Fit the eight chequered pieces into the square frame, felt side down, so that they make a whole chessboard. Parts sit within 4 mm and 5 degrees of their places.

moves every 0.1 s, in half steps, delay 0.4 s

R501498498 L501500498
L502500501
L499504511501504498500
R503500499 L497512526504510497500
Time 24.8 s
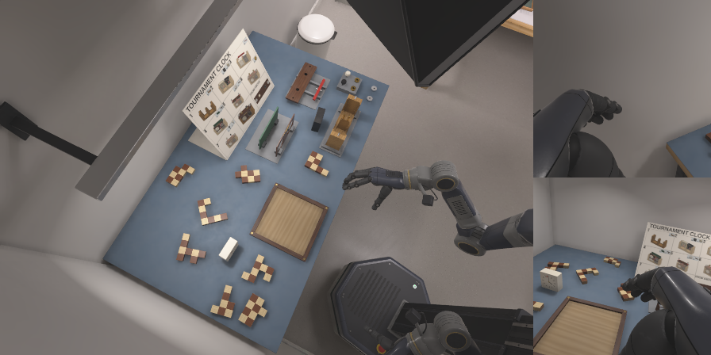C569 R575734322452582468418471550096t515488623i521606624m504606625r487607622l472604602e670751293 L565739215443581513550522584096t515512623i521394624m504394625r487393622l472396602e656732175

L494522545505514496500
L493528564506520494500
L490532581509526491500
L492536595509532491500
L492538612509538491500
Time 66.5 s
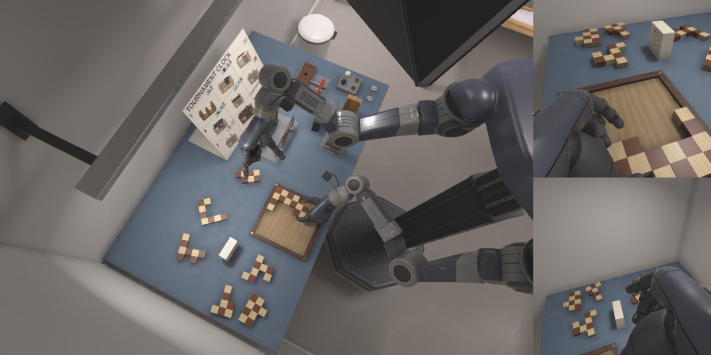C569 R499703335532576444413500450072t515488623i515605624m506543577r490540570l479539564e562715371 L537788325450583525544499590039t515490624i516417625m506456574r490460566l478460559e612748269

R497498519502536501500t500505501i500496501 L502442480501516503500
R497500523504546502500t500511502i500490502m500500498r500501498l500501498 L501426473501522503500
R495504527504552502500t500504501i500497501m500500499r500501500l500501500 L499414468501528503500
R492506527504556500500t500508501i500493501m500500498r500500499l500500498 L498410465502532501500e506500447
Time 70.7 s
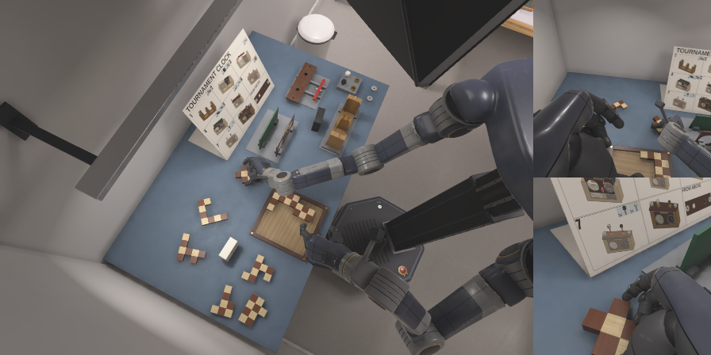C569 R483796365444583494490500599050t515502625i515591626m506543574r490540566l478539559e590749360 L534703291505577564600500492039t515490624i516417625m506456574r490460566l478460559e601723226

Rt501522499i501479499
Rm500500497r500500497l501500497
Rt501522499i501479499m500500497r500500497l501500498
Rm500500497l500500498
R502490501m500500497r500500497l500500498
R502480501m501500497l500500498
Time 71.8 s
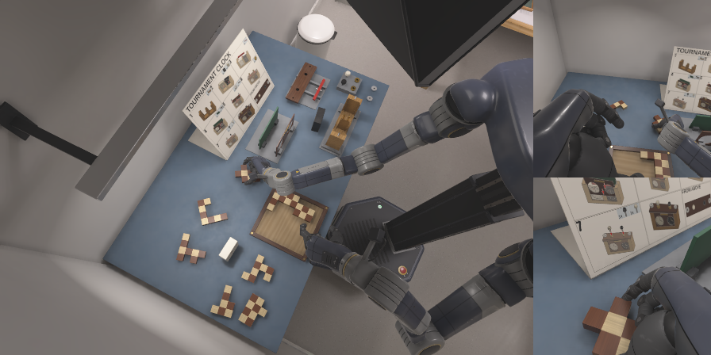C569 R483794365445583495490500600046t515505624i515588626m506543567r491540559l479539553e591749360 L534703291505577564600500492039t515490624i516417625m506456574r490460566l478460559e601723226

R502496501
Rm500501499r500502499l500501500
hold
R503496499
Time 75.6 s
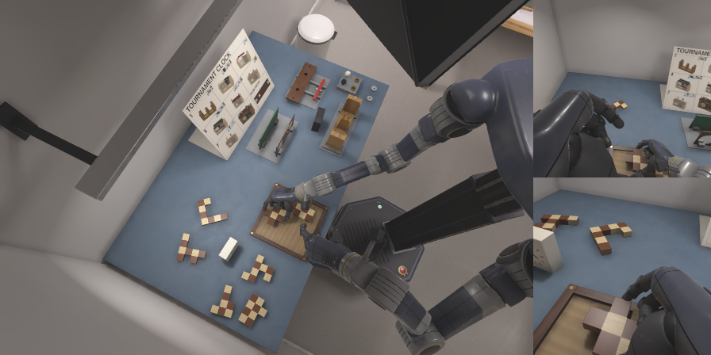C569 R511791322475584452410499544047t515505624i515588626m507545562r490543556l478541551e620760367 L534703291505577564600500492039t515490624i516417625m506456574r490460566l478460559e601723226

hold
R500500504
hold
hold
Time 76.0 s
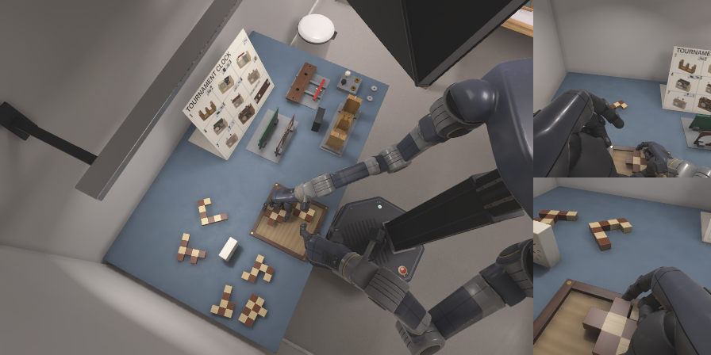C569 R511794323476584451410499543047t515505624i515588626m507545562r490543556l478541551e620760367 L534703291505577564600500492039t515490624i516417625m506456574r490460566l478460559e601723226

R501500503t500517500i501484500
R501502503t500506500i500495500
Rt500499500i500501500
Rt500498500i500503500
Rt500498500i500504500
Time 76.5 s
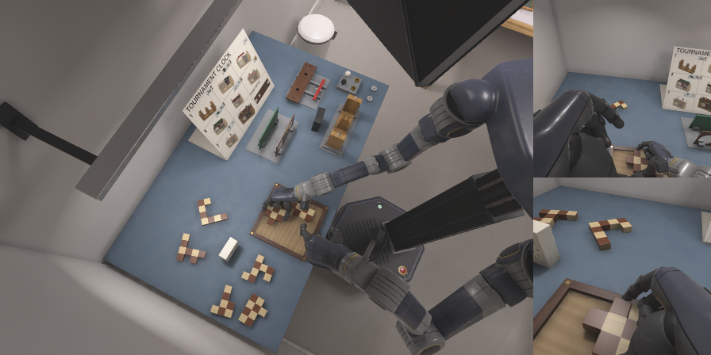C569 R511794323476584451410499543047t515505624i515588626m507545562r490543556l478541551e620760367 L534703291505577564600500492039t515490624i516417625m506456574r490460566l478460559e601723226

R502498501t500497500i500504500
R502492501t500496500i500506500m500499505r500498504l500500503
R500482500t500497500m500498507l500499503
R501472498i500502500m499499508r500498507l501498506
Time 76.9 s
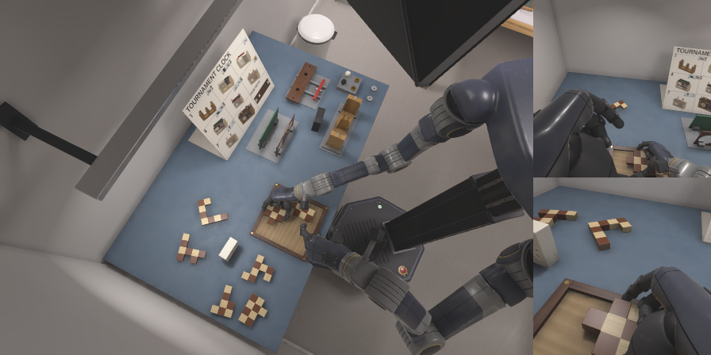C569 R511794323476584451410499543051t515501624i515590626m507545562r490543556l478541551e620760367 L534703291505577564600500492039t515490624i516417625m506456574r490460566l478460559e601723226

R503468499m499500506r500500504
R502472501m500500505r500500504l500500503
R502478501m500500503r500500502l500500502
R502488501r500500502
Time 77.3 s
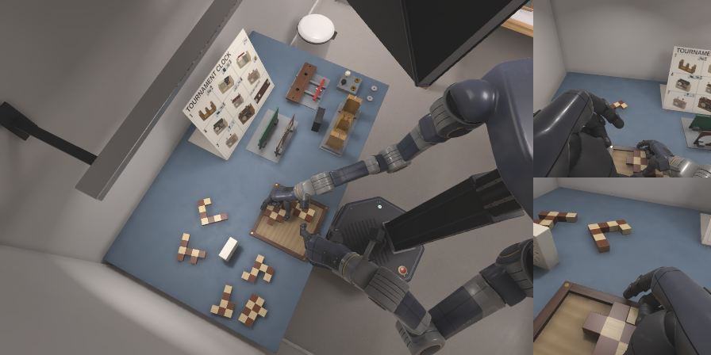C569 R510791323476584451410499543057t515498624i515596626m507543569r490541560l478540555e620760367 L534703291505577564600500492039t515490624i516417625m506456574r490460566l478460559e601723226

hold
Rr500499501l501500501
Rr500499501
R503496499t500504500i500497500
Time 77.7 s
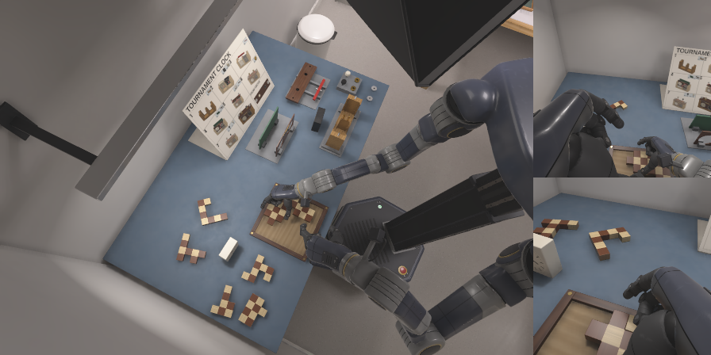C569 R510787323476584451410499543057t515497624i515596626m506543574r490541564l478540558e619760367 L534703291505577564600500492039t515490624i516417625m506456574r490460566l478460559e601723226

R501482494497500501500t500512500i500489500
R500468484t500512500
R497468460494498503500t500511500i500490500
R494476435491498504500t500511500i500490500
R492486418489498503500t500510500i500489500
R490490408489498503500t500502500i500498500
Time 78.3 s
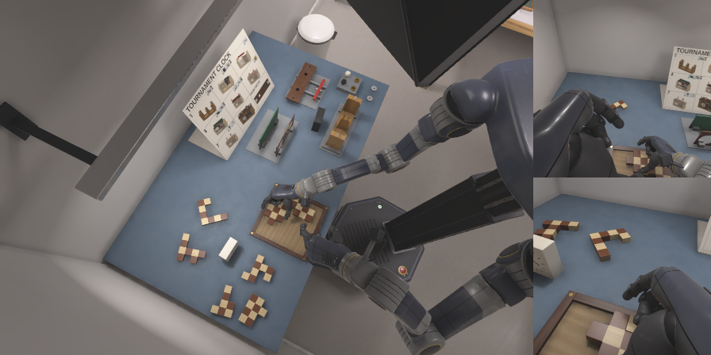C569 R510784322475583450410499543046t515505624i515589626m506544574r490540566l479540559e618760366 L534703291505577564600500492039t515490624i516417625m506456574r490460566l478460559e601723226

R491496407493498505500t501509499i501492499m500500498r500500498l500500499
R491498407496498503500t500502500i500497500m500500501r500500501l500499500e451482473
R490500406t500499500m500500501r500500501
R489504407503498499500t500506499i500492499m500500499r500501500l500500499
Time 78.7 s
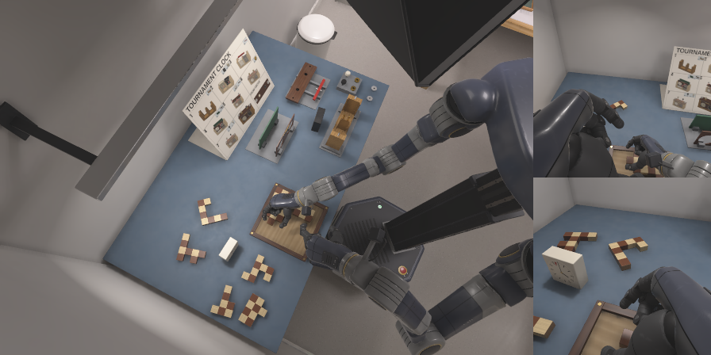C569 R509780310474580445409500542029t515516624i515578626m506544574r490540566l479540559e613759364 L534703291505577564600500492039t515490624i516417625m506456574r490460566l478460559e601723226

R491512407506496497500t499500500i500500499m500501500r499500500l500500501
R491516411509498496500t500500501i500501500m500500501r499500500l500500501
R494526426509498496500t500497501m500500501r500500501l500500501
R495532447506498497500t500499500
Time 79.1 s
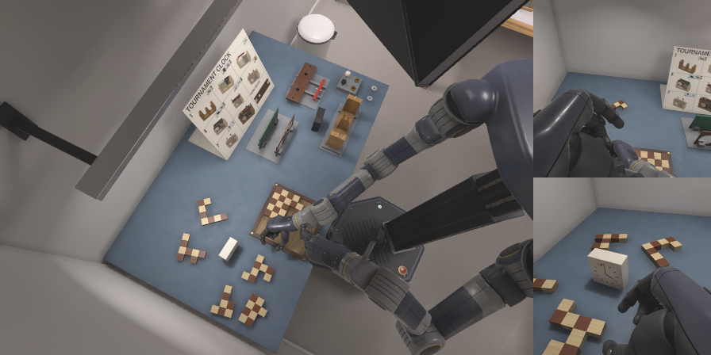C569 R506780286474578443409500541024t515519624i515573626m506543574r490540566l479539559e600754355 L534703291505577564600500492039t515490624i516417625m506456574r490460566l478460559e601723226

R499532472
R500526491
R502518501
R502508501
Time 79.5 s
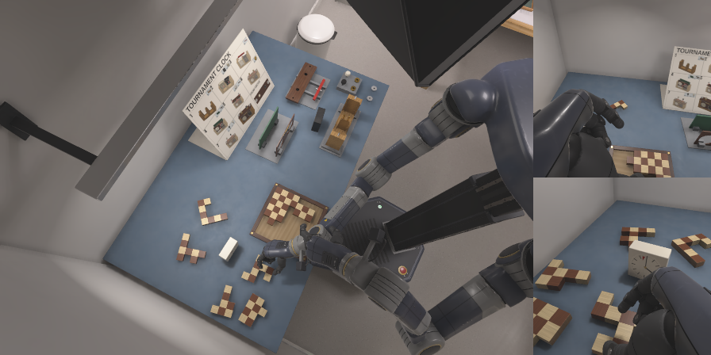C569 R504784270477582447408500539023t515520625i515573625m506544574r490540566l479539560e593747346 L534703291505577564600500492039t515490624i516417625m506456574r490460566l478460559e601723226

hold
R501500503
hold
hold
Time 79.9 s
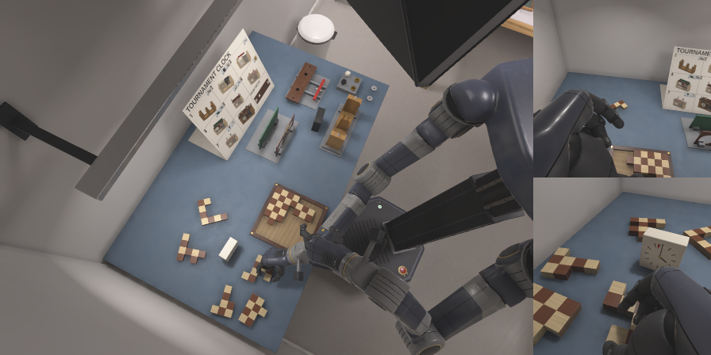C569 R503790265478582448408500539023t515520624i515573626m506544574r490541566l478539560e591745342 L534703291505577564600500492039t515490624i516417625m506456574r490460566l478460559e601723226

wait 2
R504508502t500505500i500495500
R506518501
R505522503t500505500i500494500
R504522502t500504500i500494500
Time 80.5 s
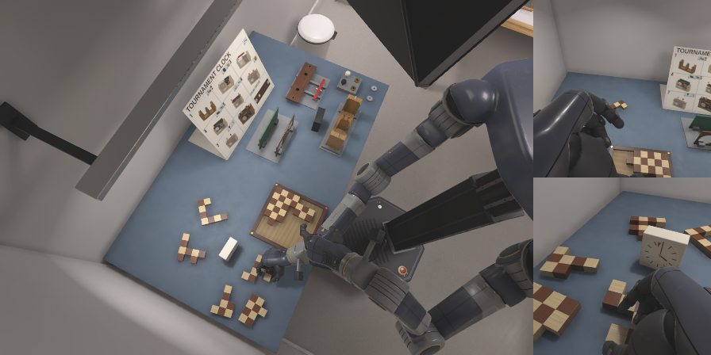C569 R503791266478582448408500538023t515520624i515573626m506544574r490541566l478539560e591745342 L534703291505577564600500492039t515490624i516417625m506456574r490460566l478460559e601723226

R502514501t500504500i500494500
Rt500504500i500494500
R501498503t500501500i500498500
R501500503t501508498i501491497m500500499r500500499l500500499
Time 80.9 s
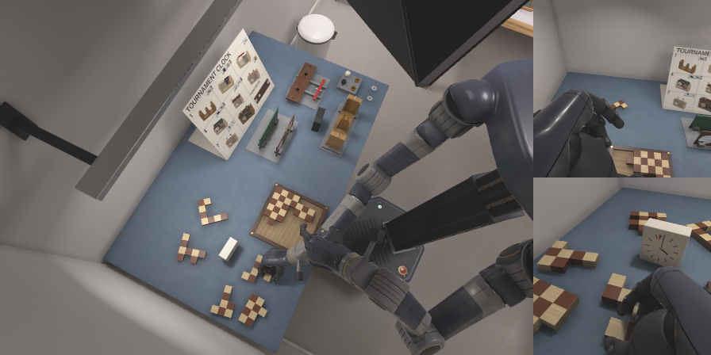C569 R504795266478582448408500539015t515526624i515567626m506543574r490541566l478539560e592745342 L534703291505577564600500492039t515490624i516417625m506456574r490460566l478460559e601723226

Rt501515495i502485494m500500497r500500497l501500497
Rt502520493i503481492
Ri503482493m500500497r500500497l501501497
R502496501t501520494i503482494m500500497r500500497l501501497
R502488501m500500497r500500497
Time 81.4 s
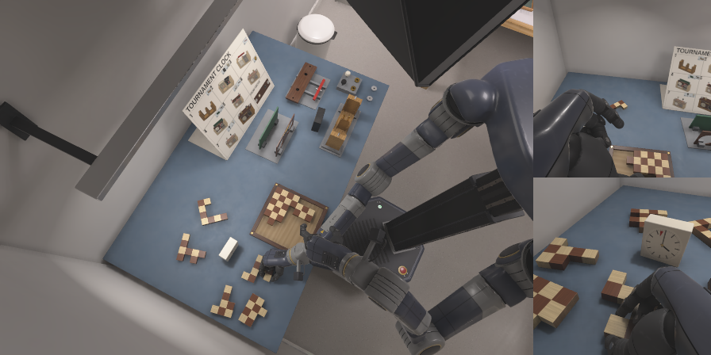C569 R504796266478582448408500538010t515528624i515563625m506544573r490541566l478539559e592745341 L534703291505577564600500492039t515490624i516417625m506456574r490460566l478460559e601723226

R504480502m500500497r500500497l500500498
R503472504
R501468503t502519494i503480493m500500497r500501497l500500498
R502472501
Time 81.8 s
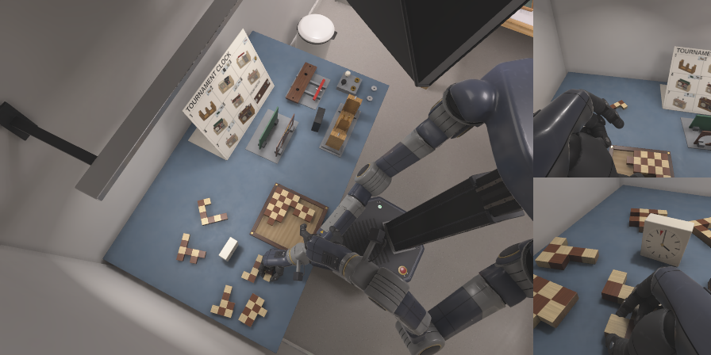C569 R504796266478582448408500539009t515529624i515562625m506544570r490540562l479540555e591745341 L534703291505577564600500492039t515490624i516417625m506456574r490460566l478460559e601723226

R502480501m500500497r500501497l500501498
hold
hold
Rm500501498r499501499l500501499
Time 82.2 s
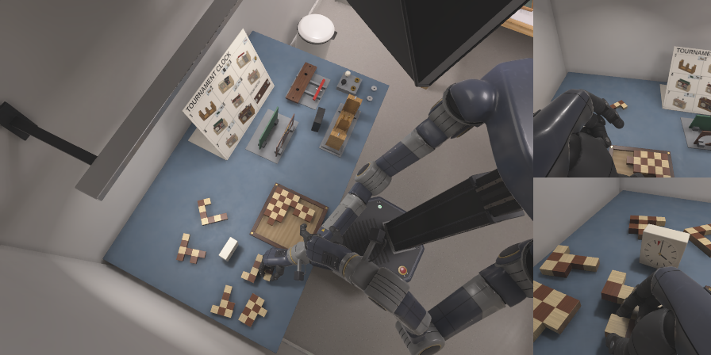C569 R504790266478582448408500538009t515529624i515563625m506544566r490541558l479540553e592745342 L534703291505577564600500492039t515490624i516417625m506456574r490460566l478460559e601723226

hold
R503494504
R509482512
R516472525502502501500
R529472543
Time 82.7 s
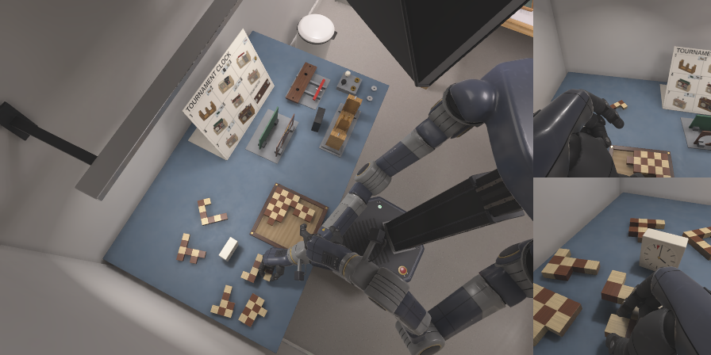C569 R504789266478582448408500539009t515529624i515563625m507545563r490542556l478541551e592745342 L534703291505577564600500492039t515490624i516417625m506456574r490460566l478460559e601723226

R541476563500502500500
R551484578500502500500
R555490584502502501500
R556496585502502501500
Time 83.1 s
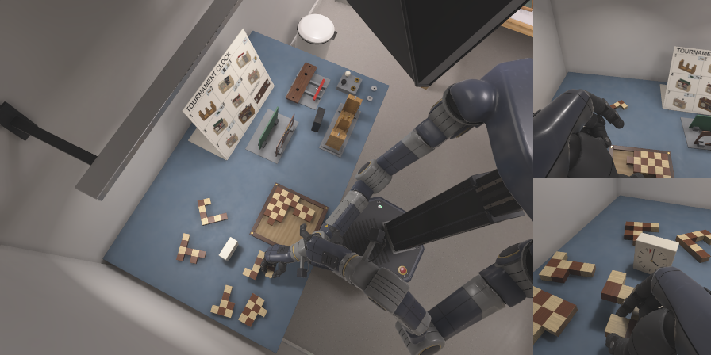C569 R507784271478583449408500539010t515529624i515563625m507545562r490542556l478542551e595749346 L534703291505576564600500492039t515490624i516417625m506456574r490460566l478460559e601723226

R555500584502504501500
R555504584
R555508584500502500500
R549514574500502500500
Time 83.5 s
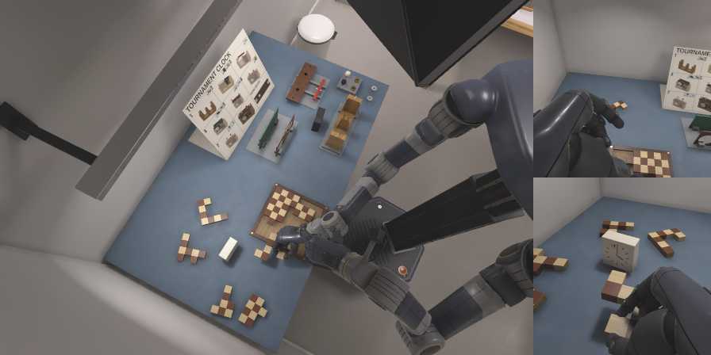C569 R518782288476583449409499541010t515529624i515563625m507545562r490542556l478542551e609758358 L534703291505577564600500492039t515490624i516417625m506456574r490460566l478460559e601723226

R539520558502502501500
R524524536
R509524516
R504518505
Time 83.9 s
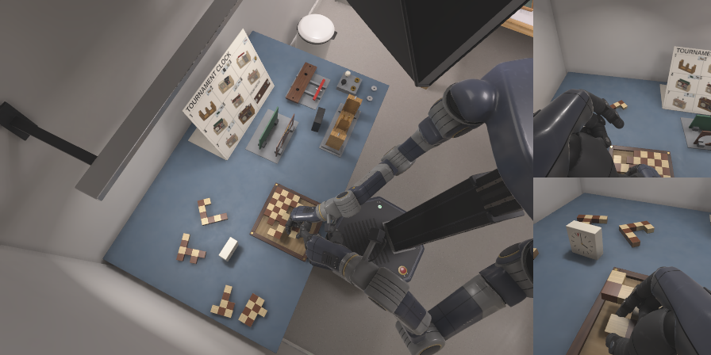C569 R528783304475583450410499543010t515529624i515563625m507545562r490542556l478542551e623761365 L534703291505577564600500492039t515490624i516417625m506456574r490460566l478460559e601723226

R504512502
hold
hold
hold
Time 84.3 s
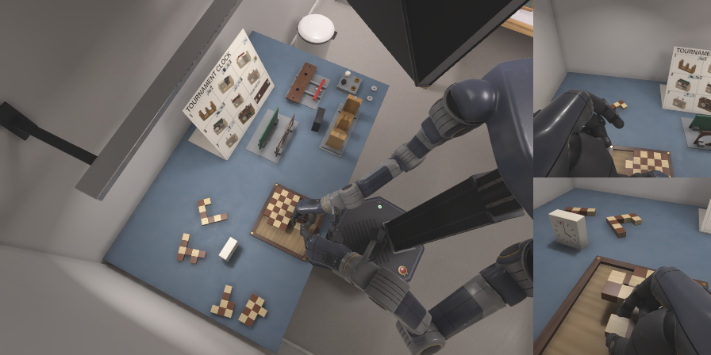C569 R532789310475583451410498543010t515529624i515563625m507545562r490542556l478542551e634761369 L534703291505577564600500492039t515490624i516417625m506456574r490460566l478460559e601723226

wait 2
R503502499499502502500
R503506499
R502510501
hold
R501502503
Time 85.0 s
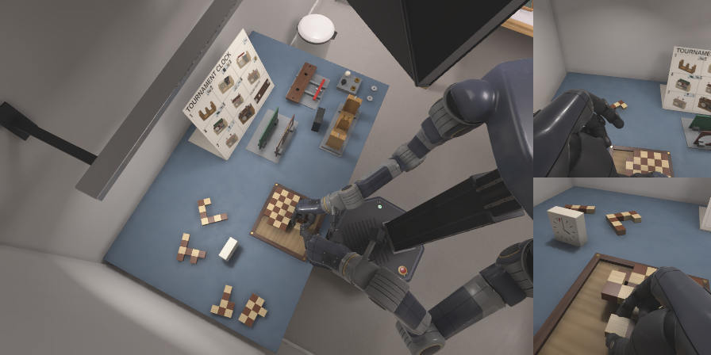C569 R532790311475583451410498543010t515529624i515563625m507545562r490542556l478542551e634761369 L534703291505577564600500492039t515490624i516417625m506456574r490460566l478460559e601723226

R502502501
hold
hold
hold
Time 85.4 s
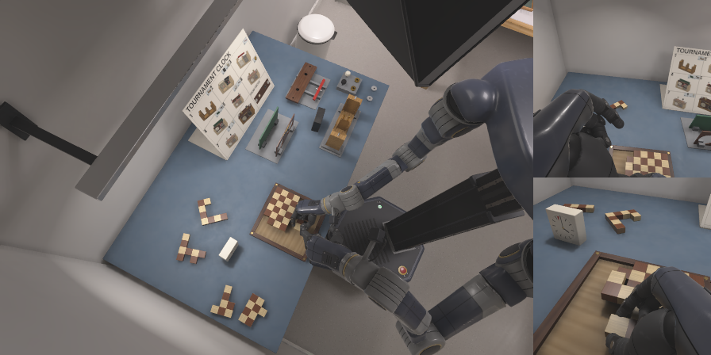C569 R533791310474583451410498544010t515529624i515563625m507545562r490542556l478542551e634761369 L534703291505577564600500492039t515490624i516417625m506456574r490460566l478460559e601723226

R502502501
R502506501498500499500
R504510502
R504510505500502500500
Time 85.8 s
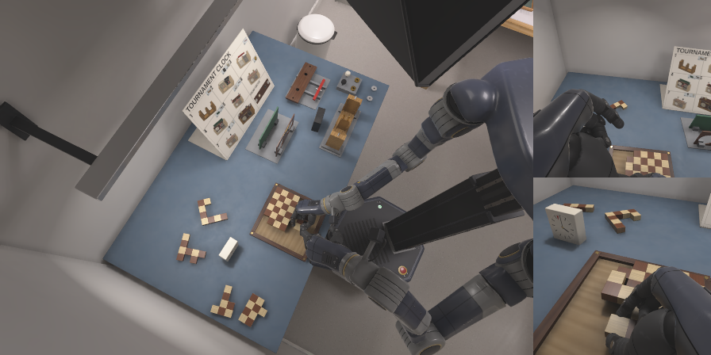C569 R533792310474583451410498544009t515529624i515563625m507545562r490542556l478542551e634761369 L534703291505577564600500492039t515490624i516417625m506456574r490460566l478460559e601723226

R503506506500504500500
hold
hold
hold
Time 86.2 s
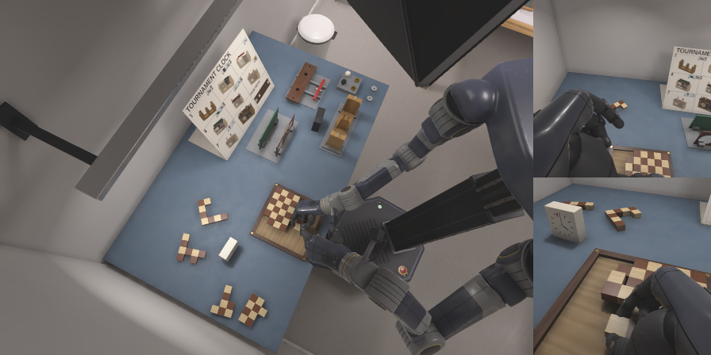C569 R533793311474583450410499544009t515529624i515563625m507545562r490542556l478542551e635761369 L534703291505577564600500492039t515490624i516417625m506456574r490460566l478460559e601723226

R502500501t501510498i502490497
Rt501500500i500499500
R504500502t500499500i500501500
Rt500498500i500503500
R502500501t500497500i500503500
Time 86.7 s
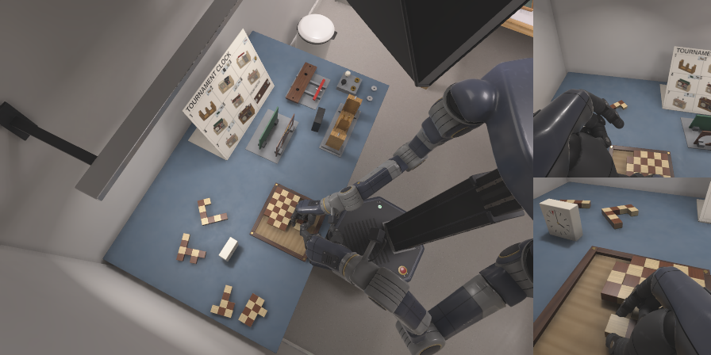C569 R533794311474583451411499546010t515529624i515563625m507545562r490542556l478542551e635761369 L534703291505577564600500492039t515490624i516417625m506456574r490460566l478460559e601723226

R502498501t500495500i500506500m500500502r500499502l500499501
R502490501m500499507r501497503l501497503
R502482501t500498500m500498508r500499506l501498505
R500474500m500499507r500499504
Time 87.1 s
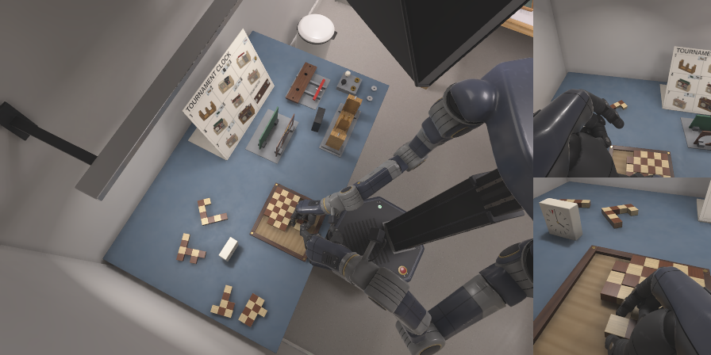C569 R533794311474583451411499546013t515527624i515565626m507545562r490542556l478542551e635761369 L534703291505577564600500492039t515490624i516417625m506456574r490460566l478460559e601723226

R502470501m500500502r500500503l500500502
R502472501m500500502r500500502l500500502
R502478501m500500502r500500502
Rr500500502
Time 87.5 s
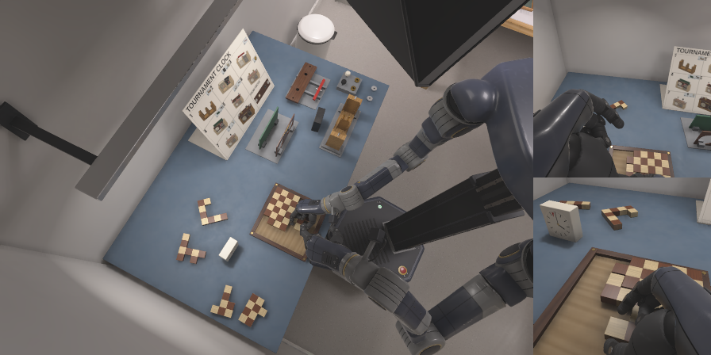C569 R533792311474583451411499546019t515523624i515571626m507543570r490540561l479539555e635761369 L534703291505577564600500492039t515490624i516417625m506456574r490460566l478460559e601723226

Rm500500502r500500502l500500502
Rr500500502
Rm500501501
R501496498r500500501l501500501 L503496499
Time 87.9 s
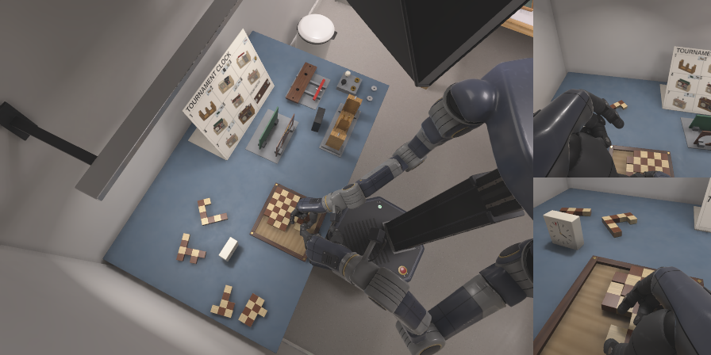C569 R533787311474583451411499546019t515523624i515571626m507543572r490540563l478539557e634761369 L534703291505577564600500492039t515490624i516417625m506456574r490460566l478460559e601723226

R503482490 L505484491500496500500
R503468477 L509468480500488500500e498480483
R503468452500502500500 L515450465500478500500
R505476428 L517438452500472500500
R507488415500502500500 L518432442500468500500
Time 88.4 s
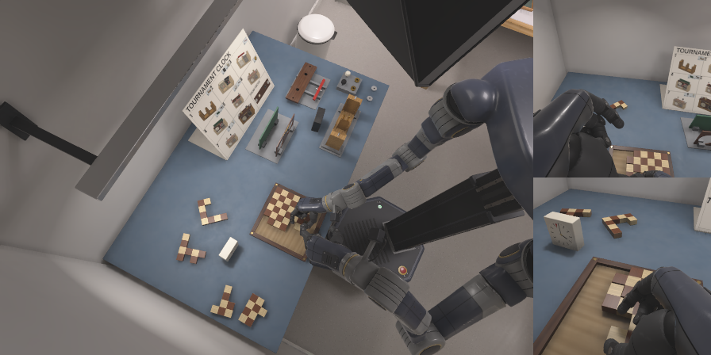C569 R533786311474583451411499546020t515523624i515571626m507544574r490540566l479539559e633761369 L534702291505577564600500493039t515490624i516417625m506456574r490460566l478460559e601723226

R507498420500504500500 L520432438500464500500
R505508439 L521436441500464500500
R503514461 L519442449500468500500
R503510481 L515456463500476500500
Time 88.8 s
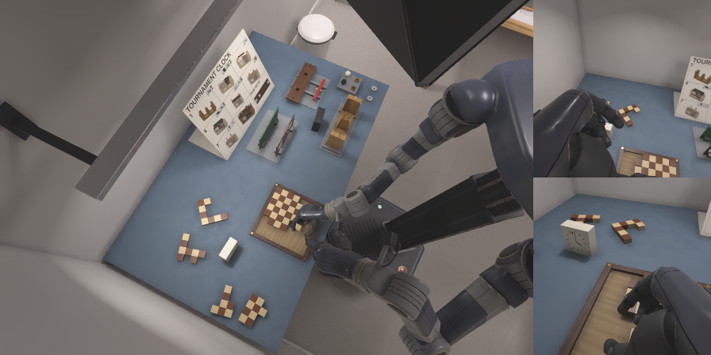C569 R533781301473583451411499546020t515523624i515571626m507544574r490540566l479539559e626761366 L536693284495576564600500507039t515490624i516417625m506456574r490460566l478460559e600718222

L512468474498482499500e505470482
L507484488498490499500
L504494497
hold
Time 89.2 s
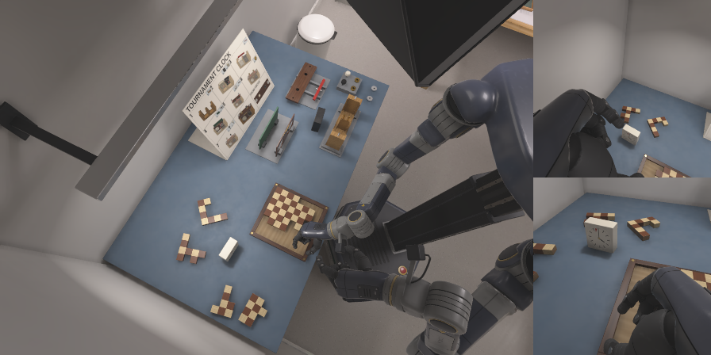C569 R534783286472583452412499548020t515523624i515571626m507544574r490540566l479539559e617760361 L540678269477576561594500535039t515490624i516417625m506456574r490460566l478460559e600706215

hold
hold
hold
L502498505
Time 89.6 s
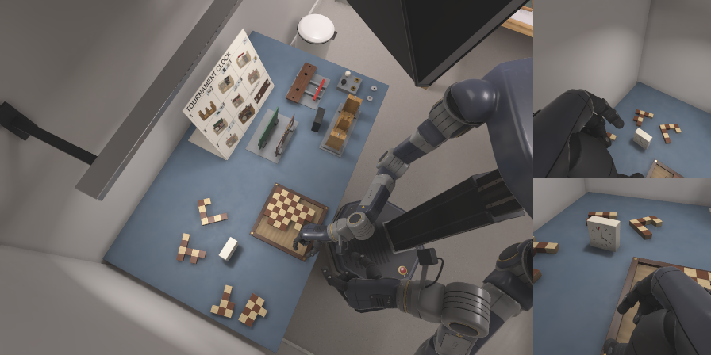C569 R534783286472583451412499548020t515523624i515571626m507544574r490540566l479539559e617760361 L540675266474577559591500541039t515490624i516417625m506456574r490460566l478460559e601703214

hold
hold
hold
B503499500
B511497501
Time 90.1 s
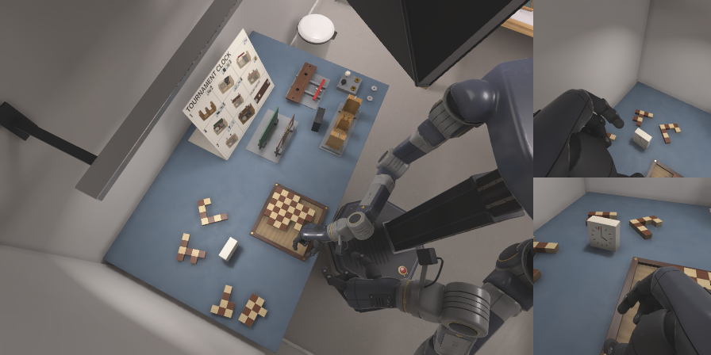C569 R534783286472583451412499548020t515523624i515571626m507544574r490540566l479539559e617760361 L540675266474577559591500541039t515490624i516417625m506456574r490460566l478460559e601703214

L500500504 B522494502
B533491503
B541489503
B547488503
B549487504
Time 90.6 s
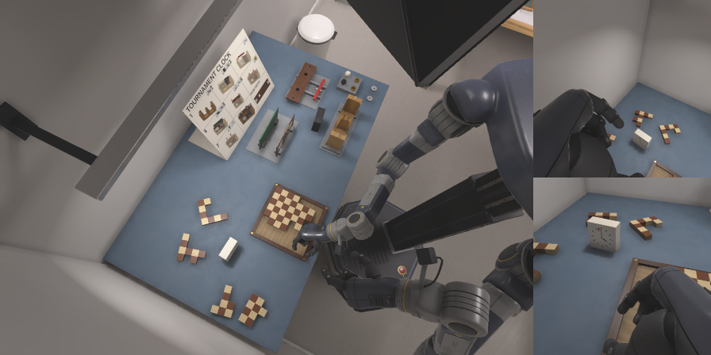C569 R533782286472583451412499548020t515523624i515571626m507544574r490540566l479539559e615760361 L540675266473576559591500541039t515490624i516417625m506456574r490460566l478460559e599703214

B549487504
B545487504
B539489503
B531492502
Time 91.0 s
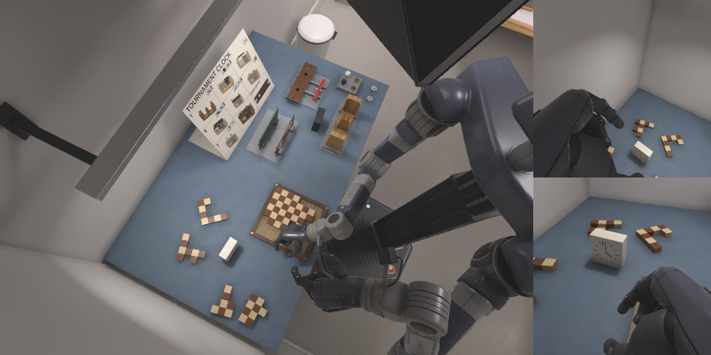C569 R512783286473583451412499547020t515523624i515571626m507544574r490540566l479539559e591760361 L518675266473577558591500542039t515490624i516417625m506456574r490460566l478460559e577703214

B521495501
hold
hold
hold
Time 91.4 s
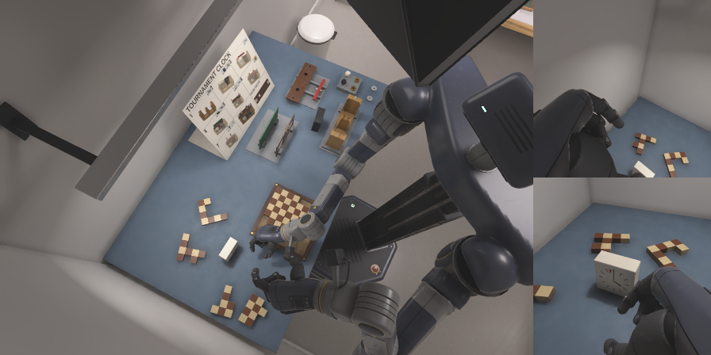C569 R493783285474583451411499546020t515523624i515571626m507544574r490540566l479539559e573760361 L499676266473577558590500543039t515490624i516417625m506456574r490460566l478460559e560703214

hold
hold
hold
hold
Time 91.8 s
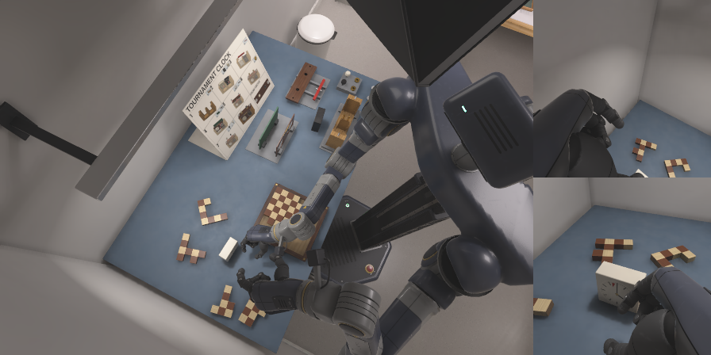C569 R489783285474583451411499546020t515523624i515571626m507544574r490540566l479539559e571760362 L496675265473577558590500543039t515490624i516417625m506456574r490460566l478460559e558703214

hold
hold
hold
R503484495t500497500i500503500
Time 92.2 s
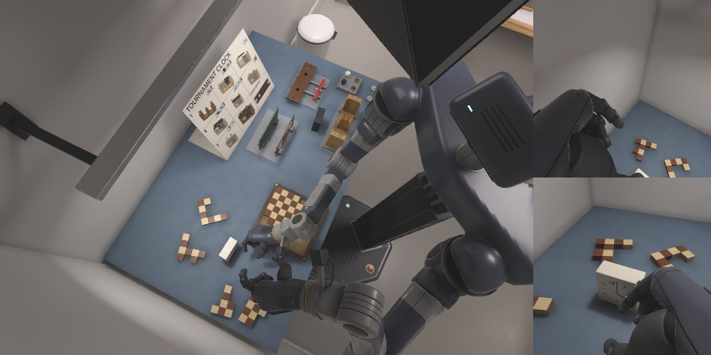C569 R489783285474583451411499546020t515523624i515571626m507544574r490540566l479539559e571760361 L496675265473577558590500543039t515490624i516417625m506456574r490460566l478460559e558703214

R501470485497500501500t500488500i500511500
R504470459492500502500t500480500i500519500
R508480434490502506500t501476500i500523499
R511488417490502506500t500483500i500516499
